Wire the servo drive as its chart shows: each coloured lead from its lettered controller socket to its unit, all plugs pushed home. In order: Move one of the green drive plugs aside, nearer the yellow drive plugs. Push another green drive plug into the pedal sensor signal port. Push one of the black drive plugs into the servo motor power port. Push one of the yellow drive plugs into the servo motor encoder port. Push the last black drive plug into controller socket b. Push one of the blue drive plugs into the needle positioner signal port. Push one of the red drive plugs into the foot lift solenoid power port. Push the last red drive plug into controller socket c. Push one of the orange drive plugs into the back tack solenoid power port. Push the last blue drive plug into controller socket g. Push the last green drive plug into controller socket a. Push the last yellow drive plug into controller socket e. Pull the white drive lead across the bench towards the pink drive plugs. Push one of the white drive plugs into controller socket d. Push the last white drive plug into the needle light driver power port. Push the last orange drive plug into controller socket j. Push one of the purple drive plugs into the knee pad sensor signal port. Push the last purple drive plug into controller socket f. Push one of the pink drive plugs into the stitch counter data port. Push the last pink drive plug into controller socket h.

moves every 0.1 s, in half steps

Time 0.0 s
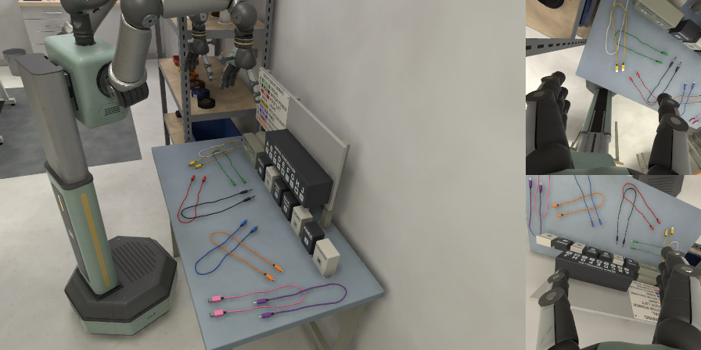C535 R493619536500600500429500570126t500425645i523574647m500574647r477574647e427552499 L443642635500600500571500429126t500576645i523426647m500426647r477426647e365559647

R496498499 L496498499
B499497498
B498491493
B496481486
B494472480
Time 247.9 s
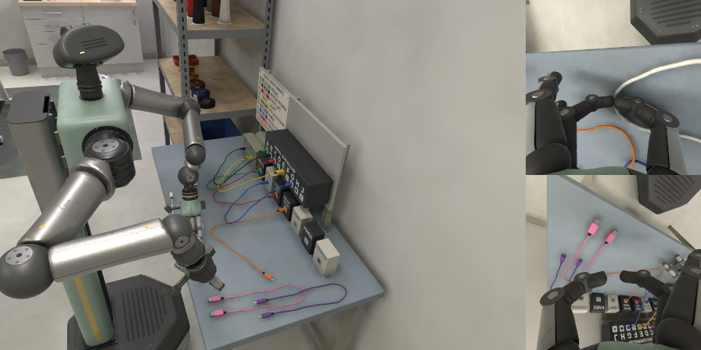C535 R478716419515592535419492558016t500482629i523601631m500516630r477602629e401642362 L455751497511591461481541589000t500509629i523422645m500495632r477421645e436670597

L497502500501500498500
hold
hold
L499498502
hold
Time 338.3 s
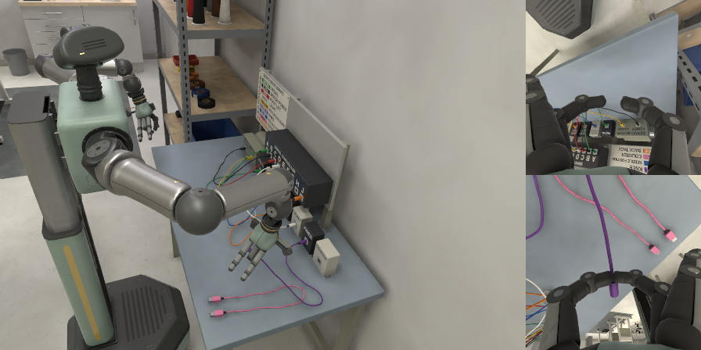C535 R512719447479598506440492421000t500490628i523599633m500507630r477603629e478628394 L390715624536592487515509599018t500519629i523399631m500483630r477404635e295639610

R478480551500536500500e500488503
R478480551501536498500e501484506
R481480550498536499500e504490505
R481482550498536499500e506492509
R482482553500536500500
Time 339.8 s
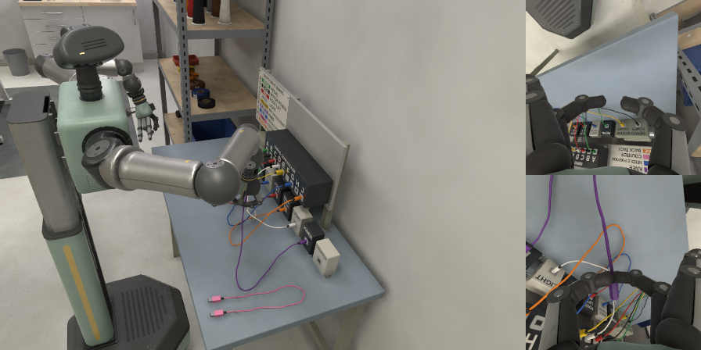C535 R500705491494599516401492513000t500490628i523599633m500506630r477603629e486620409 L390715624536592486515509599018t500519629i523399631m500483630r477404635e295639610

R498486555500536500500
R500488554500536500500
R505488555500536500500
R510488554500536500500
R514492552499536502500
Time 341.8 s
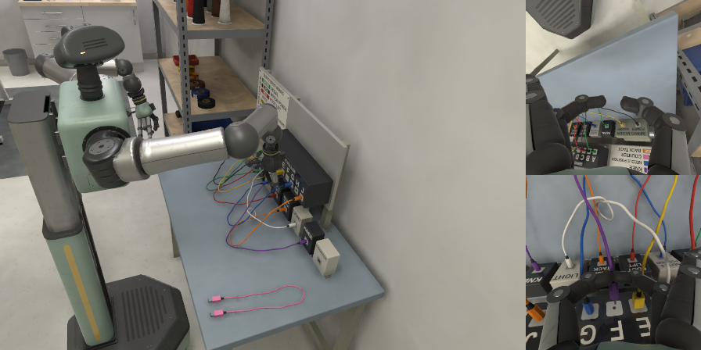C535 R524710532506599512461492592000t500490629i523599633m500506630r477603629e496620457 L390715624536592486515509598018t500519629i523399631m500483630r477404635e295639609

hold
hold
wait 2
R499498494
hold
hold
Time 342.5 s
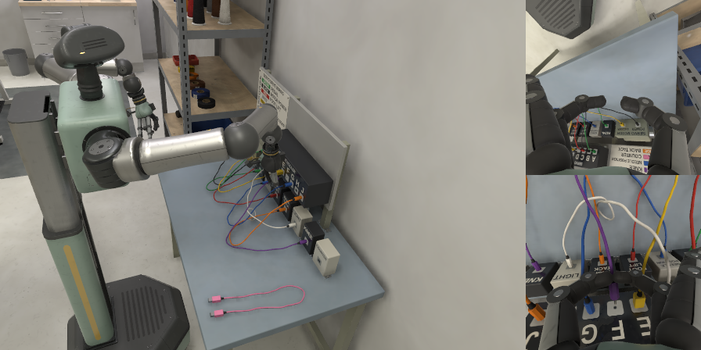C535 R524710532507599512461492592000t500490629i523599633m500507630r477603629e496620456 L390715624536592486515509598018t500519629i523399631m500483630r477404635e295639609

hold
R503500500499500504500
R506500502496502509500
R506500502496502509500
R506500502496500509500
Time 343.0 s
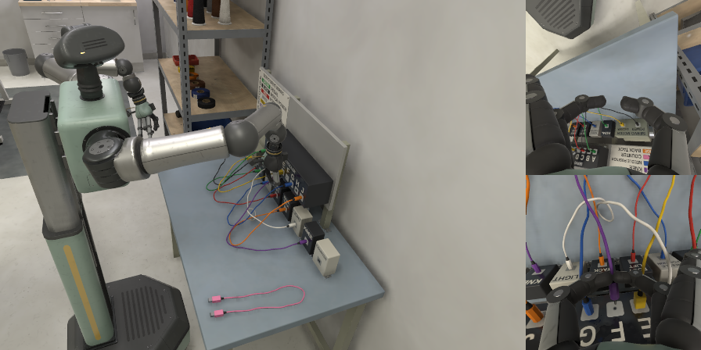C535 R526710533501600509462492592000t500490629i523599633m500507630r477603629e495620460 L390715624536592486515509598018t500519629i523399631m500483630r477404635e295639609

R506498499497500510500
R504498501497502510500
R506500499496502509500e492494536
R506500502496502509500
R508496503
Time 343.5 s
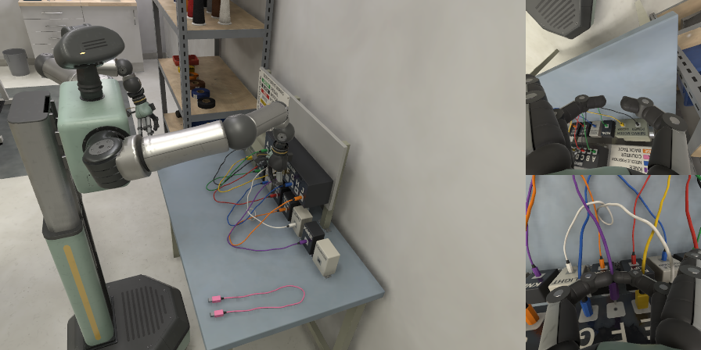C535 R528710534492599506464491593000t500490629i523599633m500507630r477603629e494620468 L390715624536592486515509598018t500519629i523399631m500483630r477404635e295639609

R507498500e494492518
R507498497
R507496500
R507500500
R506500502
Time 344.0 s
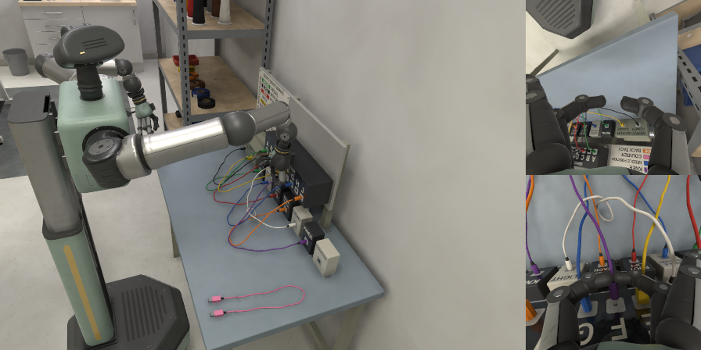C535 R530710534492599506464491593000t500490629i523599633m500507630r477603629e493619471 L390715624536592486515509598018t500519629i523399631m500483630r477404635e295639609

hold
hold
hold
R501496496502500497500
R502494497503500492500
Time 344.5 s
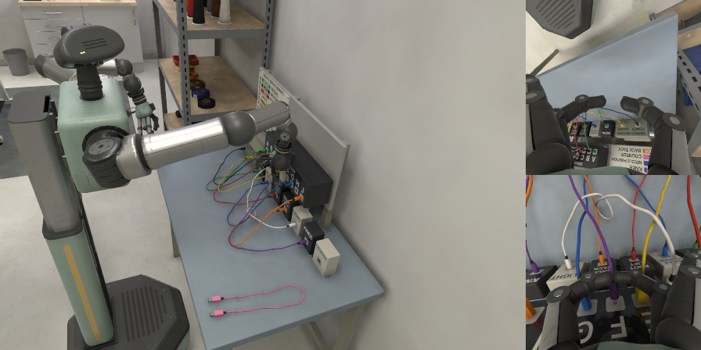C535 R530710534493600507464491593000t500490629i523599633m500507631r477603629e493619471 L390715624536592486515509598018t500519629i523399631m500483630r477404635e295639609

R502492497505500489500
R504492498507500487500
R504492498505500486500
R506492499505502486500
R506492502505502489500
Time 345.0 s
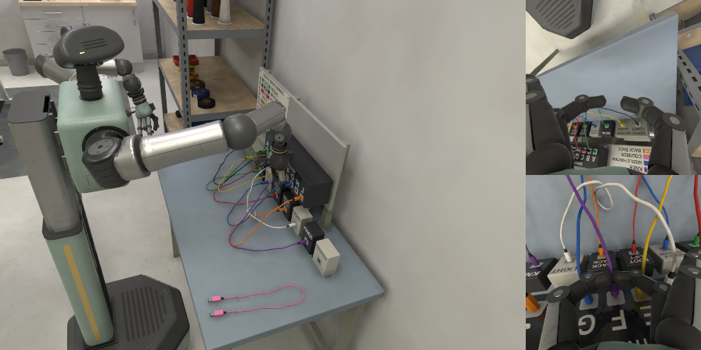C535 R531709534504599511464491593000t500490629i523599633m500507631r477603629e494618464 L390715624536592486515509598018t500519629i523399631m500483630r477404635e295639609

R510492503
R512494504t500511493
R512496504
R515494503
R519494504
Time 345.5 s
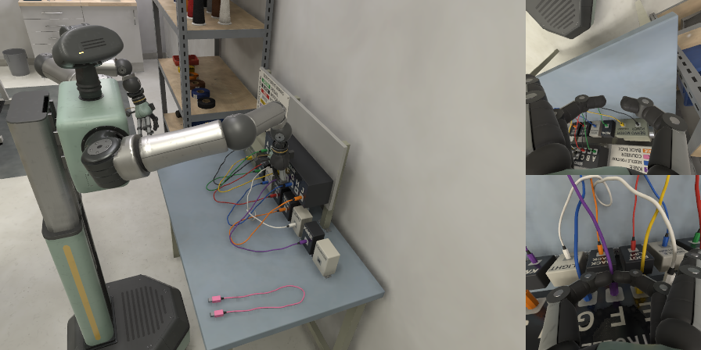C535 R533708535505599511464491593000t500490629i523599633m500507631r477603629e494618464 L390715624536592486515509598018t500519629i523399631m500483630r477404635e295639610

R521496505
R518498506
R523496506
R526496509
R529496508
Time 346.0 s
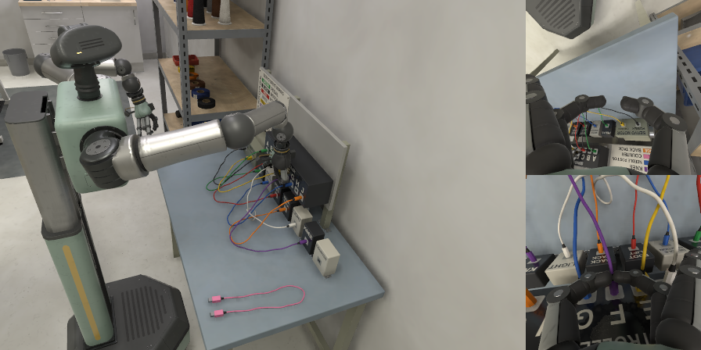C535 R534709536505599511464491593000t500490629i523599633m500507631r477603629e494619466 L389715624536592487515508599018t500519629i523399631m500483630r477404635e295639610

R532496510
R503502500500500500500
hold
hold
hold
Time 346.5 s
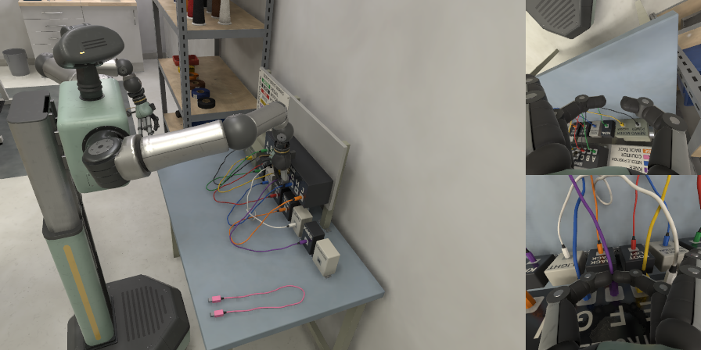C535 R533709536504599511463491593000t500489629i523599633m500507631r477603629e494619466 L390715624536592486515509598018t500519629i523399631m500483630r477404635e295638610

Rm500483488
hold
Rt500498500i500504496m500505500r500499500
Rt500494500m500509499
Rt500489501m500514499
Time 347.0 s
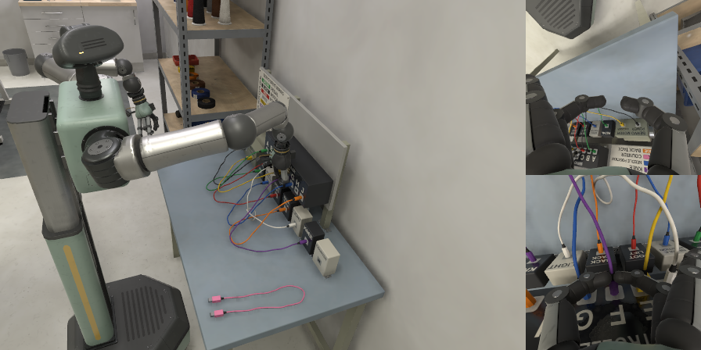C535 R534709536505599511463491593004t500488629i523599633m500509629r477602629e494619466 L390715624536592486515509598018t500519629i523399631m500483630r477404635e295639610

Rt500489501m500514500r500501500
Rt500489501i500504496m500515502r500500501
Rt500491500m500507501r500500501
R506502495m500504502
hold
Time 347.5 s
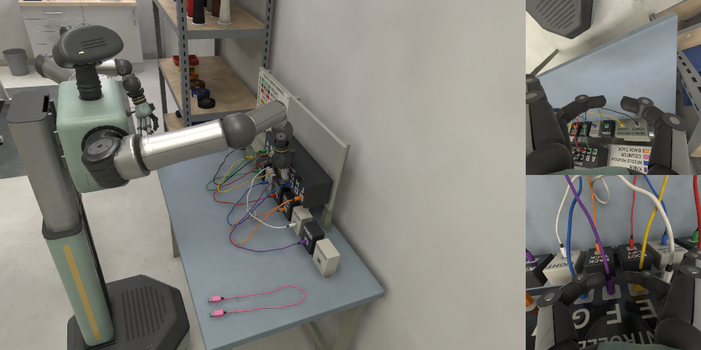C535 R533708537505599511463491593022t500480627i523598633m500520629r477602630e494619466 L390715624536592486515509599018t500519629i523399631m500483630r477404635e295639610

R507502493t500494502i500504496m500502503r500501499
R506502492
R506500492t500495503m500501503
R506498492t500496503
R501488491t500496503i500504496m500499501
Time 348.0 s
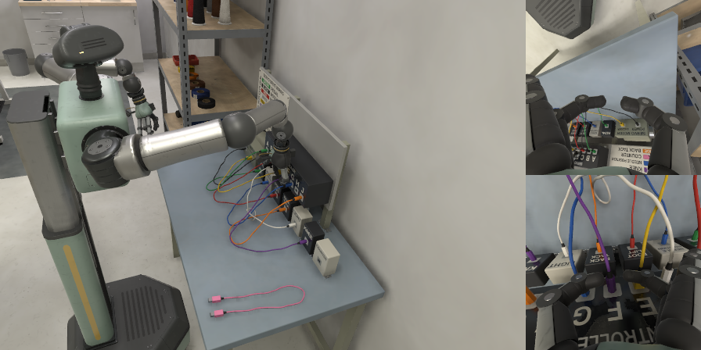C535 R534707536505599511464492593025t500478628i523598633m500521632r477601630e494618466 L390715624536592486515509598018t500519629i523399631m500483630r477404635e295639610

R498470489t500497503
R483460486502492501500t500500501m500497499
R462456480500480500500t500504500
R450464474500470500500t500505499i500504496m500498499
R448478473501466498500t500504499
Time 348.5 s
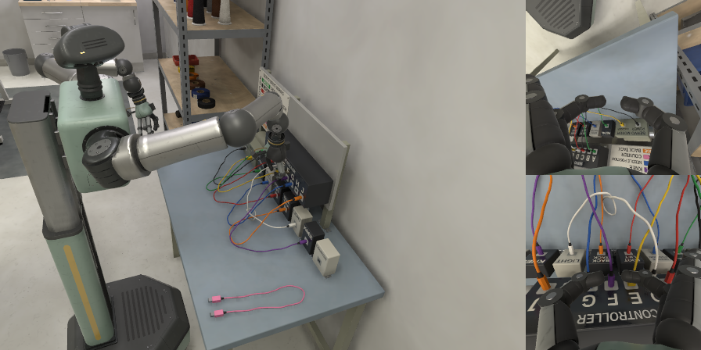C535 R526698531504599512449491586021t500479630i523598634m500518631r477601630e493612458 L390715624536592486515509598018t500519629i523399631m500483630r477404635e295639609

R452492468503464500500e498484452
R459502461503462500500e498488452
R465506453503462500500
R470510449502464501500i500504496
R474512447502464501500
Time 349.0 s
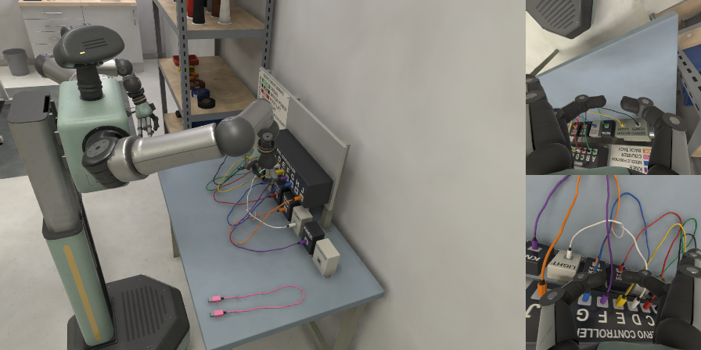C535 R516700520499599515422490562019t500481629i523597634m500518631r477601630e493609443 L390715624536592486515509598018t500519629i523399631m500483630r477404635e295639610

R477514446501462498500
R481516444501464498500
R484516444502464501500
R485516445502464501500i500504497
R485518445502464501500e490502459
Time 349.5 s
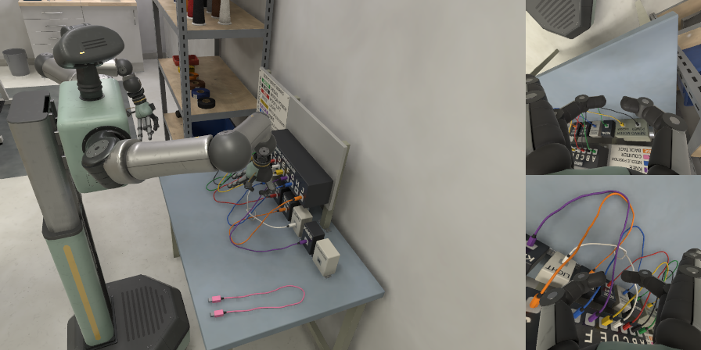C535 R511705506494599516406490531019t500481629i523598633m500518631r477601630e491611429 L390715624536592486515509598018t500519629i523399631m500483630r477404635e295638610

R485516445502462501500
R485516445503462500500i500504496
R485518445503464500500
R485516445502464501500i500504497
R484516444500464500500
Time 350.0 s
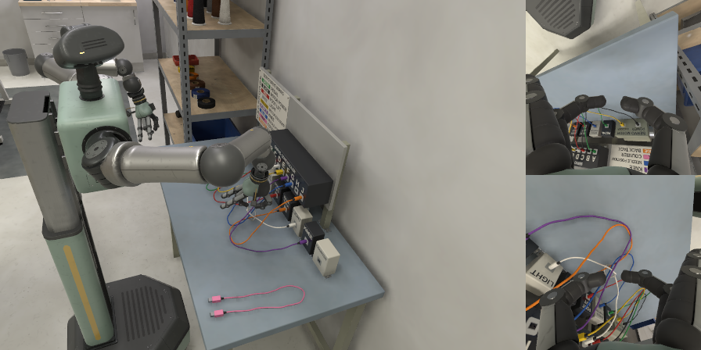C535 R507709491488598515401489496019t500481629i523601631m500518631r477601630e488613417 L390715624536592486515509598018t500519629i523399631m500483630r477404635e295639610

R485516445500464500500e491522464
R485518445502462501500i500501499
R485518445502462501500
R485516445502464501500
R484518447500464503500
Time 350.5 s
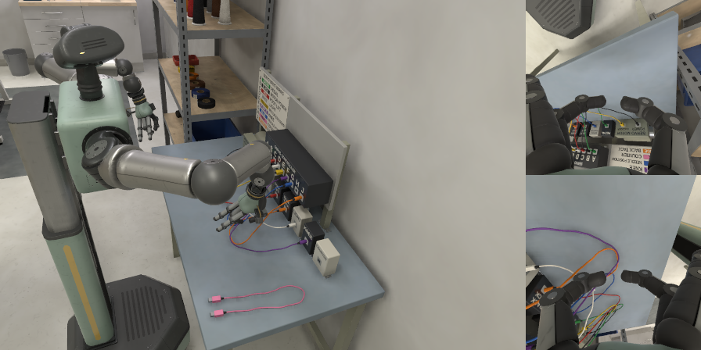C535 R503714476483598512409488461019t500481629i523602629m500518631r477601630e484617407 L390715624536592486515509598018t500519629i523399631m500483630r477404635e295639610

R484518447499464502500
R485516445500464500500
R487516446502462501500
R485518445500462503500
R485518445499464502500e488502482
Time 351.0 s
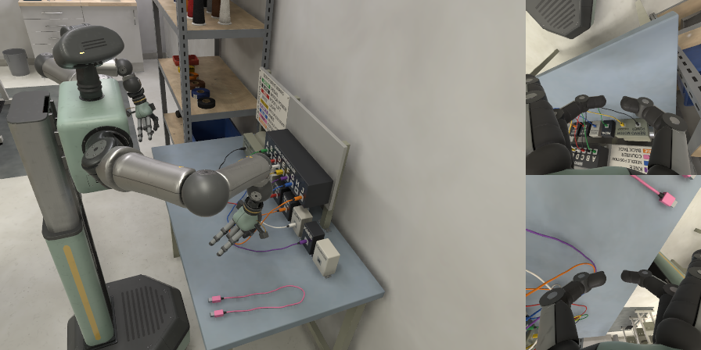C535 R499719463478597506426487434019t500481629i523602629m500518631r477601630e481620400 L390715624536592486515509598018t500519629i523399631m500483630r477404635e295639610

R484516447500464500500e487500483
R484516447500464503500
R485518445500462503500
R487518446499462502500
R486516448499464502500
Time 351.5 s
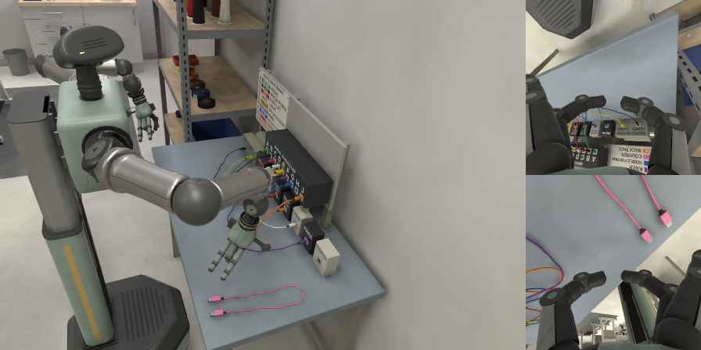C535 R495724448476597498454487412019t500481629i523602629m500518631r477601630e477621395 L390715624536592486515509598018t500519629i523399631m500483630r477404635e295638610

R486518448499464502500
R484520450499462502500e488526479
R484524450499462502500e488526482
R488530452499464502500
R489534457499464502500
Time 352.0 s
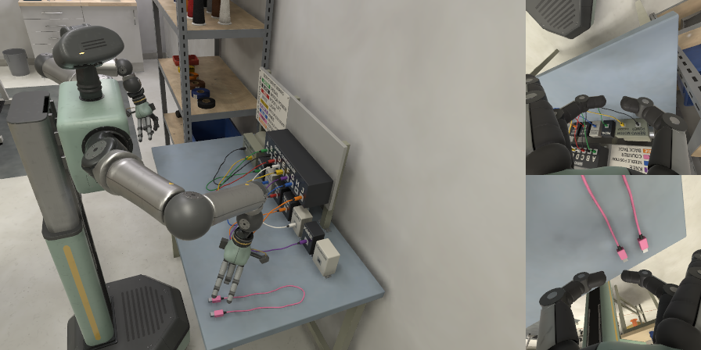C535 R491732433476596489491486401019t500481629i523602629m500518631r477601630e473627389 L390715624536592486515509599018t500519629i523399631m500483630r477404635e295639610

R490540463499464502500
R491544471499464502500e504524501
R494548481499464502500e509528504
R495548489500470500500e511524508
R498544496500482500500e512528511
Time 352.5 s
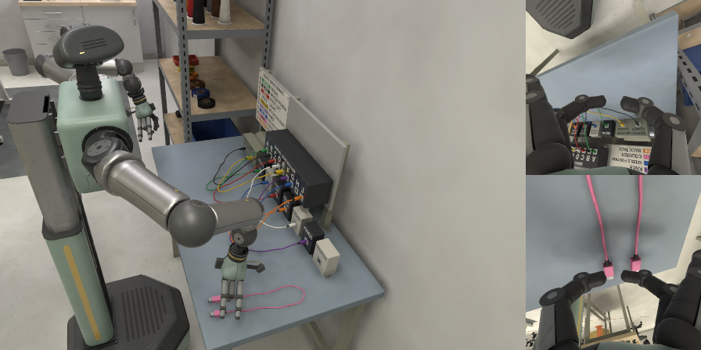C535 R490744428479596481522486403019t500481629i523602629m500518631r477601630e475633390 L390715624536592486515509598018t500519629i523399631m500483630r477404635e295638610

R498532499500492500500e508520506
Re502510501
R500500500
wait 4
R497500500
hold
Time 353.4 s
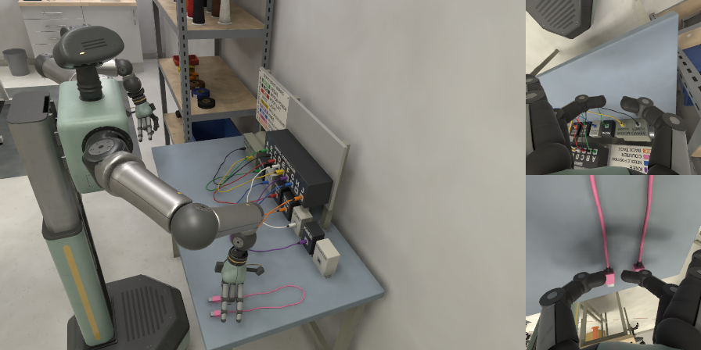C535 R490747428480596481523486404019t500481629i523602629m500518631r477601630e476636391 L390715624536592486515509599018t500519629i523399631m500483630r477404635e295639610

hold
hold
R497500498t500501499m500498499r500501499
R494504498t500503498i500498502m500495497r500499500
R491506499t500501499i500500499m500498499r500501499
R491506499498502499500t500502499i500498502m500496498r500501499
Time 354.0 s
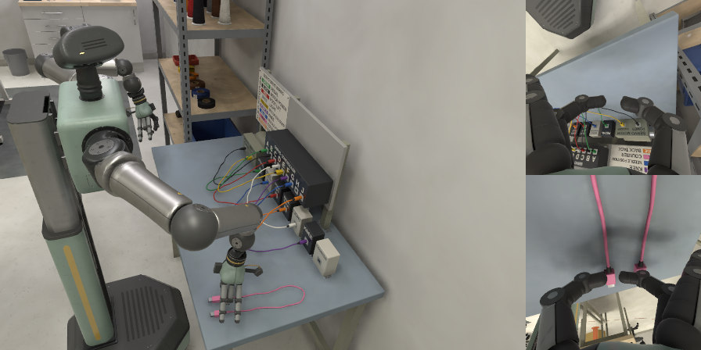C535 R489749428480596480523485404014t500483628i523601630m500515629r477599632e476636391 L390715624536592486515509599018t500519629i523399631m500483630r477404635e295639610

R494506498t500500501i500500499m500501502e497514493
R496508499i500503497r500504496
R497510498
R498508499
R498508499m500501500
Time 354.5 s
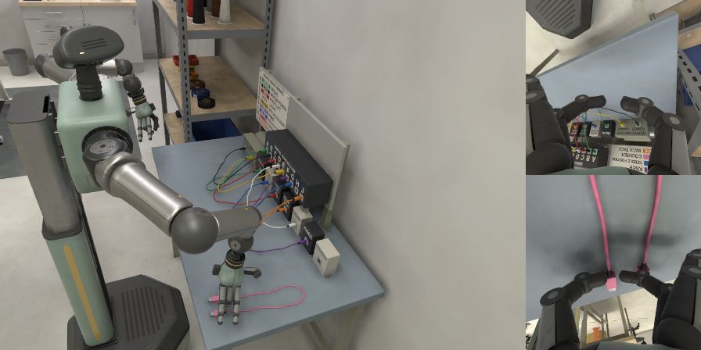C535 R488751427480596480523485404015t500483629i523600631m500515631r477599632e476638391 L390715624536592486515509599018t500519629i523399631m500483630r477404635e295639610

R498508499
R498508499
R498508499
R498510499
R500510500
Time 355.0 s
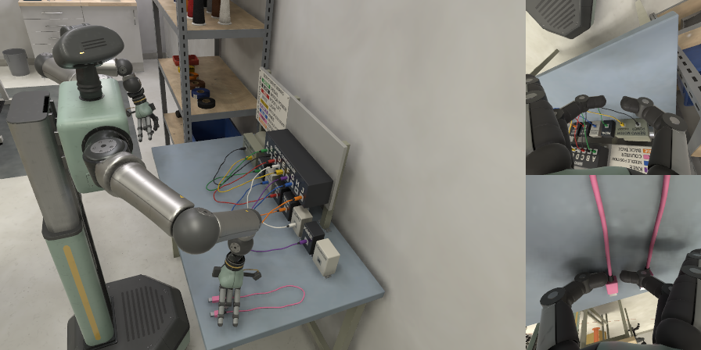C535 R488753428480596480523485404015t500484628i523600631m500516631r477599632e476639391 L390715624536592486515509598018t500519629i523399631m500483630r477404635e295638610

R498498499t500499501
R500496497
R500498497
hold
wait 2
Rt500502501i500502498m500497500r500503497
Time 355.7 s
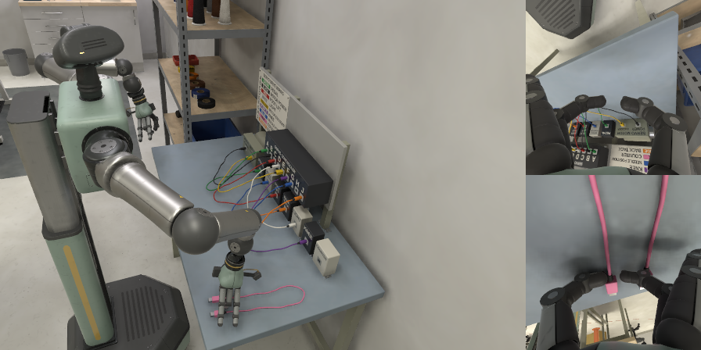C535 R488753427480596480523485404016t500483629i523600631m500516631r477599632e476639391 L390715624536592486515509598018t500519629i523399631m500483630r477404635e295639610

Rt500505500m500495500
Rm500495500
Rt500504500m500495500
Rt500504500i500503497m500495500
Rm500495500
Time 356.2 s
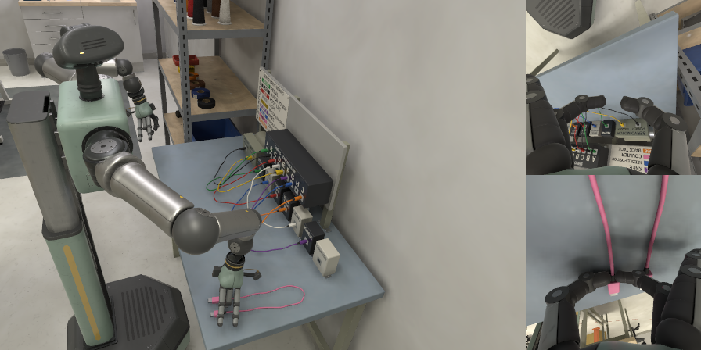C535 R488753427480596480523485404003t500488629i523599632m500509631r477599633e476639391 L390715624536592486515509599018t500519629i523399631m500483630r477404635e295639610

Rt500504500m500495500
Rt500501499m500497498
Rt500503498i500502498m500493496r500502498
Rt500504497i500501499r500501499
Ri500500499m500492496
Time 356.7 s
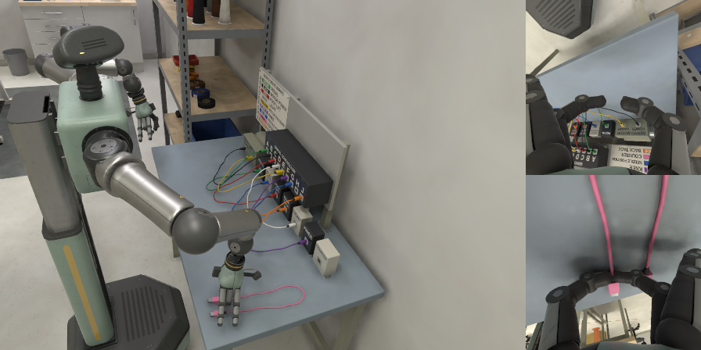C535 R488753427480596480523485404001t500489629i523597634m500508631r477597634e476639391 L390715624536592486515509599018t500519629i523399631m500483630r477404635e295639610

Rt500505497i500500499m500492495r500501500
Ri500501500m500491495
R498490499t500506496i500501499m500490494r500499500
R498468499r500497502
R498446499501504498500t500507496i500499501m500489493r500495504
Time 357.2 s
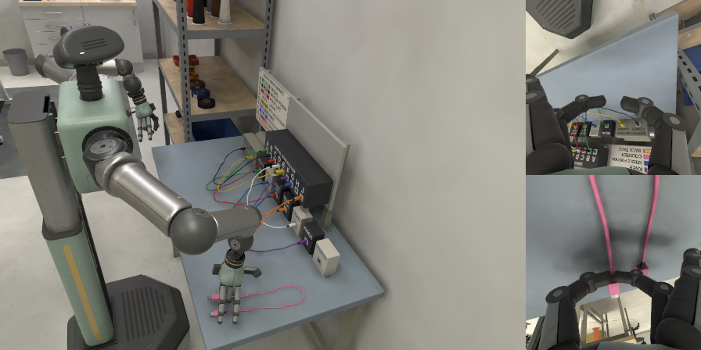C535 R488748427480596480522485404000t500489629i523596635m500507631r477595635e475638390 L390715624536592486515509598018t500519629i523399631m500483630r477404635e295639610

R499436502501512498500i500496503m500488493r500494504
R497440505500520500500
R497452508499528502500t500508495i500498501m500487492
R499462512499534502500t500509495i500498501m500486491r500497502
R500468517502536501500t500509494i500497502m500485490r500497502
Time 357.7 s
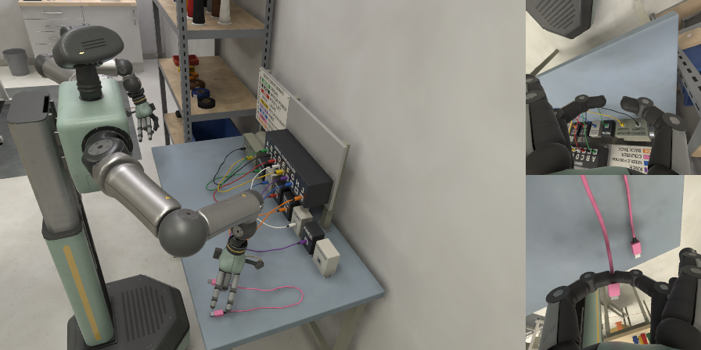C535 R488736429477596485501485401000t500489629i523592637m500507631r477589639e471635386 L390715624536592486515509599018t500519629i523399631m500483630r477404635e295639610

R496474522502536501500t500510494i500495503r500496502
R495482528500536500500i500495503m500484489r500497502
R497490532500536500500e509490511
R500498534500536500500t500511493i500496502m500482488r500498501
R504500535500534500500i500496502m500482487r500497502
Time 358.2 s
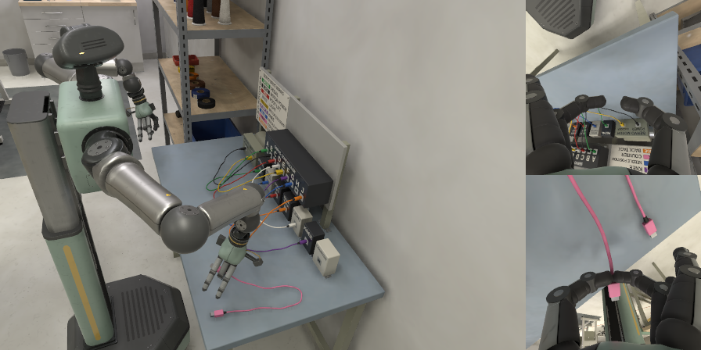C535 R488732438473596494467485407000t500490629i523586641m500507631r477585641e471634387 L390715624536592487515509599018t500519629i523399631m500483630r477404635e295639610

R508502533502534501500t500512492i500496502m500481486r500497502
R514502532503536500500i500496502m500480486r500497501
R519500528501536498500
R518500520501530498500t500513491i500497502m500479484r500498501
R509500509i500497501r500498501
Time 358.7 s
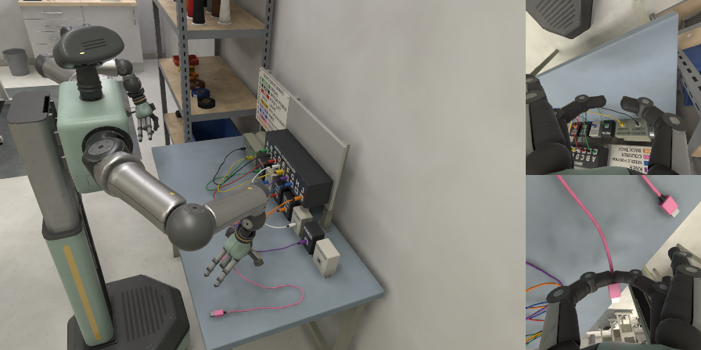C535 R492732446473596504438486423000t500490629i523581644m500507631r477581643e474634389 L390715624536592486515509598018t500519629i523399631m500483630r477404635e295639610

R500498503500504500500
Ri500498501r500497501
R498498499
R503500502501506498500
R516500512501520498500
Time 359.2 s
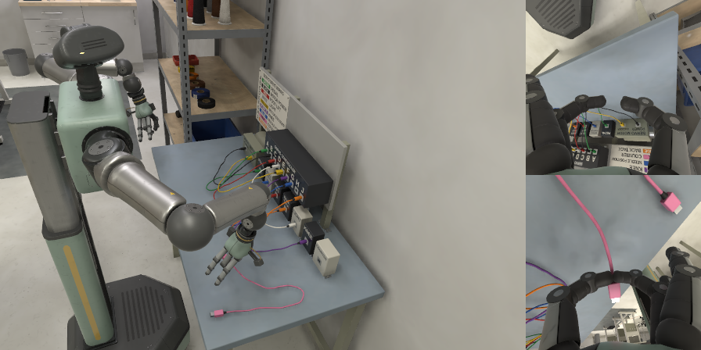C535 R493732447473596505435486425000t500490629i523579645m500507631r477578645e474634389 L390715624536592486515509599018t500519629i523399631m500483630r477404635e295639610

R526500516500530500500
R530500517500534500500
R530500517500536500500
R531498515501536498500
R532498513501536498500
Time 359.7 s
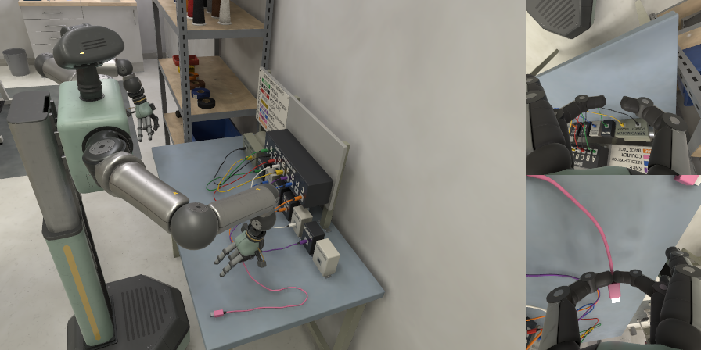C535 R502733452477596513414486451000t500490629i523579645m500507631r477578645e475635391 L390715624536592486515509598018t500519629i523399631m500483630r477404635e295639610

R532498510500536500500e505498506
R532498510501536498500e502498504
R533500509501536498500e502498501
R533502506500536500500
R533500506500536500500
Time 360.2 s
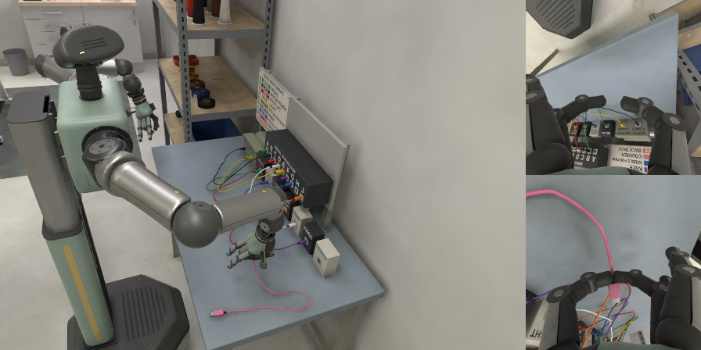C535 R512733455482596520402486483000t500490629i523579645m500507631r477578645e477635392 L390715624536592486515509598018t500519629i523399631m500483630r477404635e295638610

R533500506501536498500
R534502504501536498500
R535502503501534498500
R536502501500534500500
R534504500500536500500
